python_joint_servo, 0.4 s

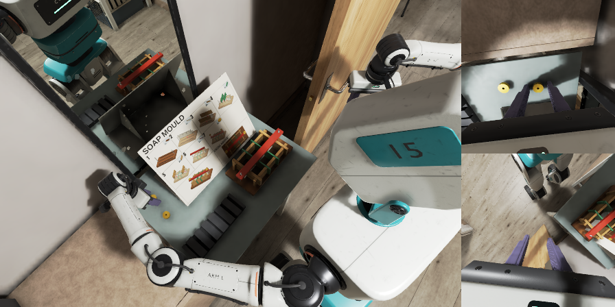R joints 135 71 -104 127 -61 105 -78, 305 -295 1086, 0 0 -100, 70 71 0, 48. L joints 81 46 -84 47 -82 82 102, 590 410 867, 5 -20 -98, 98 22 0, 48. Torso joints 355. Base. Camera 114 339 1856, 39 -25 -89, -62 -78 -5
right.servo_j([2.355, 1.245, -1.808, 2.215, -1.059, 1.827, -1.355])
right.gripper.move(0.048)
left.servo_j([1.416, 0.796, -1.471, 0.821, -1.437, 1.439, 1.788])
left.gripper.move(0.048)
torso.move(0.355)
base.move(0.000, 0.000, 0.000)

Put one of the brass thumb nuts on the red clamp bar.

right.servo_j([2.355, 1.244, -1.808, 2.214, -1.059, 1.826, -1.355])
left.servo_j([1.408, 0.795, -1.471, 0.821, -1.437, 1.431, 1.788])
left.gripper.move(0.021)
